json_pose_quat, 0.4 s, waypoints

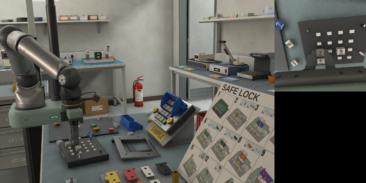R 629 180 45, 0 0 -100, 99 11 0, 20. Base. Camera 1634 120 428, -94 28 -21, 29 96 -3
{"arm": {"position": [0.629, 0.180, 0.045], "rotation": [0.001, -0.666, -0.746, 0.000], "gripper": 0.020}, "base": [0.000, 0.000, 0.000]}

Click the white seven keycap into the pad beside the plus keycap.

{"arm": {"position": [0.629, 0.180, 0.033], "rotation": [0.000, -0.666, -0.746, -0.001], "gripper": 0.009}}
